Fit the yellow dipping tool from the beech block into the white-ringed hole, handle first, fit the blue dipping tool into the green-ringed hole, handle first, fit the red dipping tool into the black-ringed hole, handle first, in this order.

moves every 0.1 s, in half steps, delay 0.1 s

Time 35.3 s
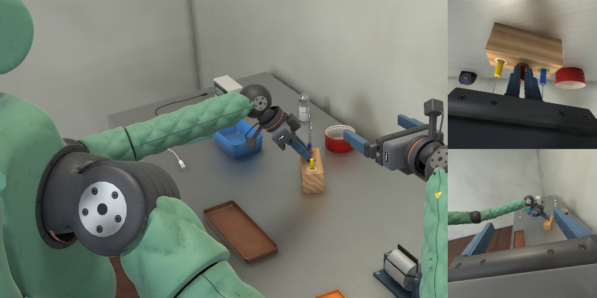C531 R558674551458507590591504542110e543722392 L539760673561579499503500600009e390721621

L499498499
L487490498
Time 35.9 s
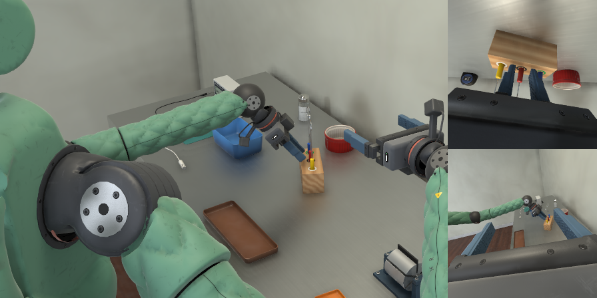C531 R558674551458507590591504542110e543722392 L533759673561580499503500600026e383723623

L413452516499500499540e436498519
L417452518499500499540e439492520
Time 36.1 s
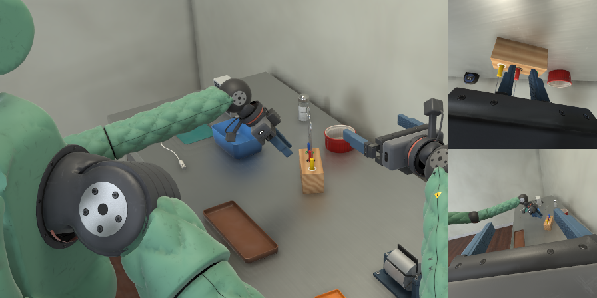C531 R558674551458507590591504542110e542722392 L524755675561579499502500600026e374723626

L422452519500500500529
L432456515
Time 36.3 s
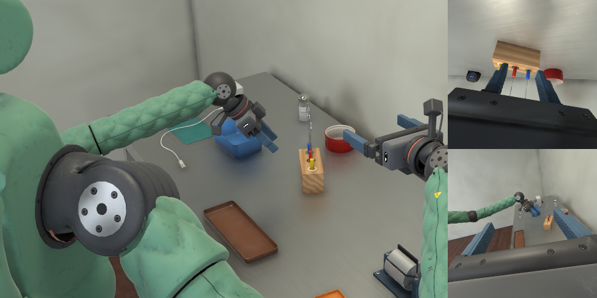C531 R558674551458507590591504542110e542722392 L516750677561579499502500600063e366723629

L449468510
L467480506
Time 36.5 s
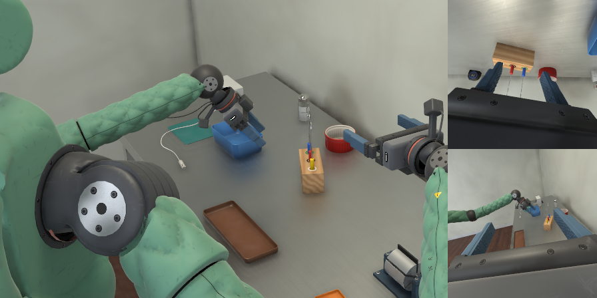C531 R558674551458507590591504542110e542722392 L508746679561579499502500600070e359722630

L483490502
L496494498
